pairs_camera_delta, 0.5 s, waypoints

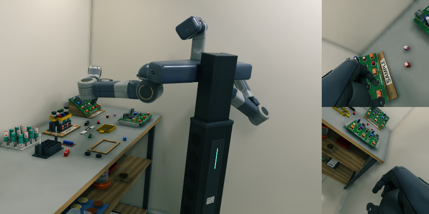R 296 -28 2079, -9 96 26, -93 -17 32, 11, tips 14 28 124, 15 66 125, 7 43 74, -10 40 66, -21 39 60. L -398 -30 2063, -29 92 27, -10 25 -96, 14, tips 15 -26 124, 15 -67 125, 7 -43 74, -10 -40 65, -22 -39 60. Base. Camera 650, 9 -96 -26

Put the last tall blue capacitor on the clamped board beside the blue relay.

R: position x=+0 y=+0 z=+0 rotation rx=+0.1 ry=+0.0 rz=+0.2 grip=-1 thumb thumb_x=+0 thumb_y=+0 thumb_z=+0 index index_x=+0 index_y=-1 index_z=+0 middle middle_x=+0 middle_y=+0 middle_z=+0 ring ring_x=+0 ring_y=+0 ring_z=+0 little little_x=+0 little_y=+0 little_z=+0 | L: position x=-142 y=+13 z=-39 rotation rx=+0.8 ry=-7.0 rz=+5.7 grip=-1 thumb thumb_x=+0 thumb_y=+0 thumb_z=+0 index index_x=+0 index_y=+1 index_z=+0 middle middle_x=+0 middle_y=+0 middle_z=+0 ring ring_x=+0 ring_y=+0 ring_z=+0 little little_x=+0 little_y=+0 little_z=+0 | base forward=+0 left=+0 turn_left=+0.0
